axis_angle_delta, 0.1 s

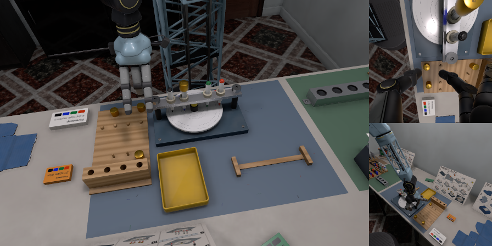R 410 -349 122, 4 -1 -100, 96 -28 4, 40, tips 0 -33 176, 30 124 157, 0 30 178, -30 125 157. Base. Camera 1010 -391 620, -62 18 -77, 34 94 -6

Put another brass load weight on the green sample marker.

position: -1.3 -1.9 -3.8; rotation: -0.10 0.07 -0.99 4.0; gripper: 4.0; thumb: 0.0 0.0 0.0; index: 0.0 0.0 0.0; middle: 0.0 0.1 0.0; ring: 0.0 0.1 0.0
base: 0.0 0.0 0.0
